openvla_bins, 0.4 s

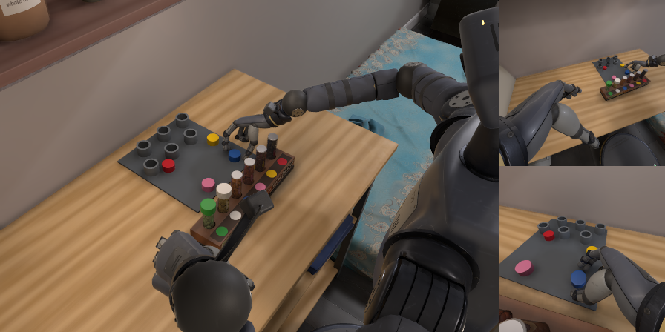R -38 -42 1271, -37 89 28, -80 -45 39, 48, tips 15 15 124, 24 78 125, 7 78 125, -10 41 66, -21 39 59. L -51 138 625, 31 35 88, 81 38 -44, 96, tips 15 12 123, 21 -106 124, 4 -106 125, -13 -107 122, -28 -104 102. Base. Camera 907, 5 -70 -71

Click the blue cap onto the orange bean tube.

128 129 129 128 128 128 127 128 128 128 128 128 128 128 128 128 128 128 128 128 128 128 128 128 128 128 128 128 255 128 128 128 128 128 128 128 128 128 128 128 128 128 128 128 128 128 128
